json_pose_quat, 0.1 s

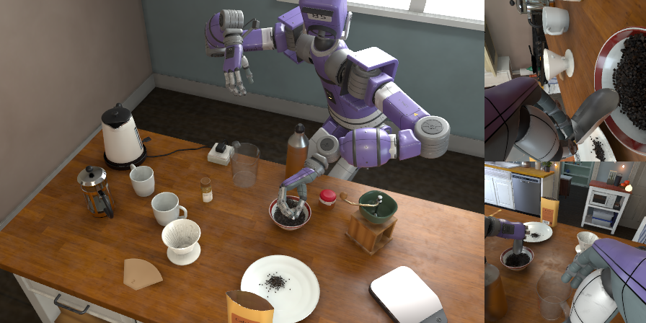R 410 -11 301, -26 34 -91, 79 61 0, 60, tips 15 9 124, 21 84 126, 4 85 126, -12 84 122. L 499 407 117, 43 68 -60, -84 54 1, 4, tips 15 -38 124, 22 -56 125, 4 -58 125, -12 -52 121. Camera 1068 1094 1121, -37 -64 -67, -86 50 -1
{"right": {"position": [0.410, -0.011, 0.301], "rotation": [0.194, -0.429, -0.877, -0.097], "gripper": 0.060, "thumb": [0.015, 0.009, 0.124], "index": [0.021, 0.084, 0.126], "middle": [0.004, 0.085, 0.126], "ring": [-0.012, 0.084, 0.122]}, "left": {"position": [0.499, 0.407, 0.117], "rotation": [0.392, -0.425, 0.786, 0.218], "gripper": 0.004, "thumb": [0.015, -0.038, 0.124], "index": [0.022, -0.056, 0.125], "middle": [0.004, -0.058, 0.125], "ring": [-0.012, -0.052, 0.121]}}

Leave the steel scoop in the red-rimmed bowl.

{"right": {"position": [0.411, -0.011, 0.301], "thumb": [0.015, 0.010, 0.124], "middle": [0.004, 0.084, 0.126]}, "left": {"position": [0.492, 0.397, 0.092], "rotation": [0.381, -0.431, 0.791, 0.206], "gripper": 0.000, "thumb": [0.017, -0.053, 0.118], "index": [0.021, -0.045, 0.121], "middle": [0.004, -0.054, 0.124]}}
